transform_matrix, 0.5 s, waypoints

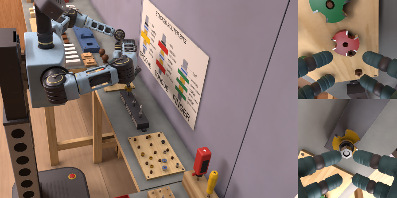R 445 88 105, 0 0 -100, -82 -57 0, 13, tips 19 -15 109, 19 15 110, -19 14 109, -19 -14 109. L 472 315 42, -5 -38 -92, 97 -24 4, 35, tips 19 26 110, 19 -25 110, -19 -25 109, -19 25 109. Base. Camera 6 -1347 1044, 31 76 -57, 94 -32 9
right matrix: 0.573 -0.820 0.001 0.445 -0.820 -0.573 -0.003 0.088 0.003 0.001 -1.000 0.105; gripper: 0.013; thumb: 0.019 -0.015 0.109; index: 0.019 0.015 0.110; middle: -0.019 0.014 0.109; ring: -0.019 -0.014 0.109
left matrix: 0.240 0.969 -0.053 0.472 0.893 -0.242 -0.379 0.315 -0.380 0.043 -0.924 0.042; gripper: 0.035; thumb: 0.019 0.026 0.110; index: 0.019 -0.025 0.110; middle: -0.019 -0.025 0.109; ring: -0.019 0.025 0.109
base: 0.000 0.000 0.000

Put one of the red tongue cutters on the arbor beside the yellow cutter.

right matrix: 0.597 -0.802 0.002 0.444 -0.802 -0.597 -0.002 0.088 0.003 -0.001 -1.000 0.105; gripper: 0.003; thumb: 0.019 -0.010 0.108; index: 0.019 0.009 0.109; middle: -0.019 0.009 0.109; ring: -0.019 -0.009 0.109
left matrix: 0.240 0.969 -0.053 0.472 0.893 -0.242 -0.379 0.315 -0.381 0.043 -0.924 0.041; thumb: 0.019 0.025 0.110
